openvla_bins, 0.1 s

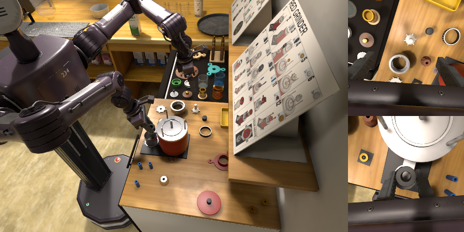R -103 47 931, 42 56 71, 17 73 -67, 33. L 81 -163 1001, 25 62 75, 10 75 -65, 110. Base. Camera 856, -7 -65 -76

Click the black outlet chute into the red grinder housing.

128 129 129 128 128 128 0 128 128 128 128 128 128 255 128 128 128
